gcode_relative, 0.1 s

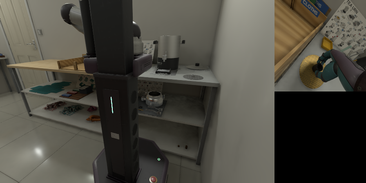R 442 402 817, 0 0 -100, 100 1 0, 24, tips 15 27 124, 24 66 125, 6 66 125, -9 40 61, -21 40 56. Base. Camera -594 -298 1044, 86 35 -37, 37 -93 -2

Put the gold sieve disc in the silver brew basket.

G91 G1 X0.0 Y0.0 Z0.0 A0.0 B0.0 C0.0 S8.9
M100 (little) -0.5 -0.2 -1.7
